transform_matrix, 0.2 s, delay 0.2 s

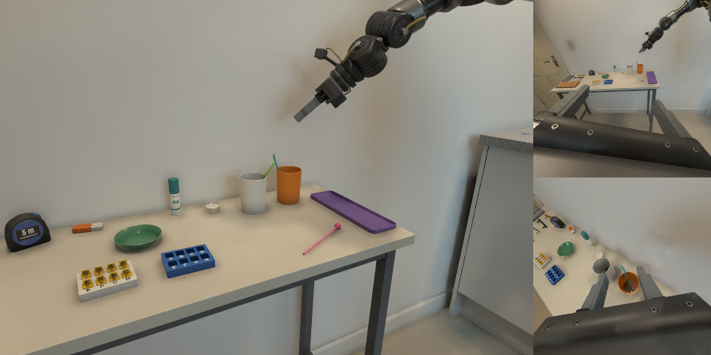R 346 -788 244, 55 -48 -68, -66 -75 0, 50. L 439 75 361, 13 -98 -18, -94 -6 -34, 110. Camera 838 -50 356, -45 -84 -31, -88 47 1
right matrix: 0.516 -0.660 0.545 0.346 -0.450 -0.751 -0.483 -0.788 0.729 0.004 -0.685 0.244; gripper: 0.050
left matrix: -0.321 -0.938 0.129 0.439 -0.213 -0.061 -0.975 0.075 0.923 -0.341 -0.180 0.361; gripper: 0.110

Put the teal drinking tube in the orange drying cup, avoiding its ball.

done
